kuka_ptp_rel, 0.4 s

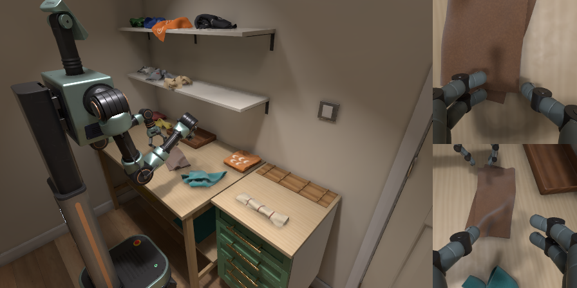R joints 5 -3 118 36 -102 20, 467 -81 201, 25 62 -74, 97 -16 18, 59, tips 0 -39 146, 12 37 147, -12 37 147. L joints 3 -1 104 11 -97 -7, 466 184 63, 16 -21 -96, -97 13 -19, 40, tips 0 28 145, 12 -29 146, -12 -29 146. Torso joints 779. Base. Camera -213 -1068 816, 60 64 -48, 72 -70 -3

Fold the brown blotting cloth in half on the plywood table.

R: PTP_REL {A1 -0.01, A2 -0.07, A3 0.02, A4 -0.08, A5 -0.03, A6 -0.03}
R: GRIP(59.3)
L: PTP_REL {A1 0.15, A2 -5.02, A3 -6.53, A4 -11.94, A5 5.18, A6 -1.91}
L: GRIP(38.7)
L: SET_thumb({thumb_x 0.0, thumb_y 5.5, thumb_z 1.7})
L: SET_index({index_x 0.0, index_y -2.4, index_z 1.2})
L: SET_middle({middle_x 0.0, middle_y -2.4, middle_z 1.2})
